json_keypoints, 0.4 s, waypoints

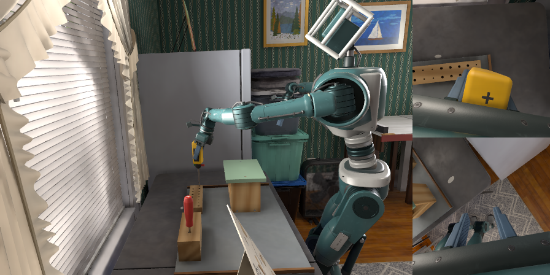R 365 -362 1019, 26 25 -93, 5 -97 -25, 44. L 653 94 942, 36 5 -93, 13 -99 0, 42. Base. Camera 17 1295 1351, 43 -87 -23, -90 -43 -4
{"right": {"points": [333.4, -392.2, 1130.9, 363.1, -330.8, 1027.0, 366.3, -392.8, 1011.1]}, "left": {"points": [609.3, 88.4, 1053.2, 656.9, 63.8, 941.4, 649.0, 125.1, 941.7]}, "base": [0.0, 0.0, 0.000]}

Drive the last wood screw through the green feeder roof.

{"right": {"points": [333.6, -392.0, 1130.5, 363.3, -330.2, 1027.0, 366.6, -392.2, 1010.8]}, "left": {"points": [607.3, 89.8, 1053.4, 653.6, 69.7, 941.6, 647.0, 121.1, 941.6]}, "base": [0.0, 0.2, 0.001]}
